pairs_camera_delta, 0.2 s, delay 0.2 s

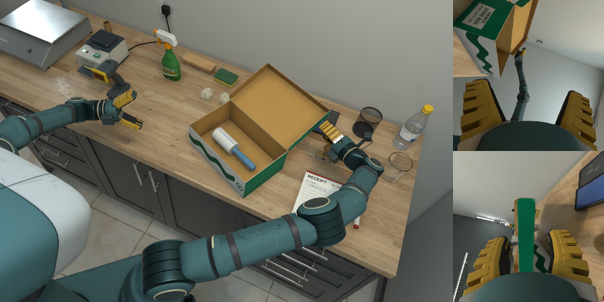R 337 -66 1134, -48 -65 59, 41 43 80, 53. L -285 -131 1090, 100 1 2, 2 -71 -71, 83. Camera 1045, 3 -57 -82

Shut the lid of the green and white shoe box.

R: position x=-1 y=+2 z=+3 rotation rx=-19.5 ry=-27.5 rz=+25.3 grip=-1 | L: position x=+0 y=+0 z=+0 grip=-1
